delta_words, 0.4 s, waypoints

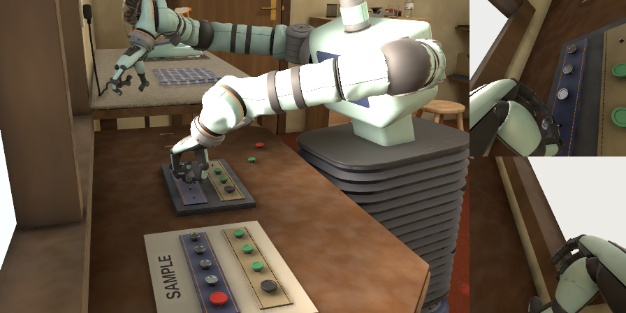R -252 241 1124, 0 100 0, -65 0 -76, 34, tips 12 8 93, 13 71 94, 6 36 62. L -90 364 856, 0 100 0, 89 -1 -46, 6, tips 14 -26 90, 15 -51 92, 6 -37 55. Base. Camera 406, 0 34 94, 100 0 0

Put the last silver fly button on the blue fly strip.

R right 0 open 1t500500500i500501500m500500500 L right 1 down 11 away 1 tipaway 0 close 6t500497499i500504499m500500501 B500500500
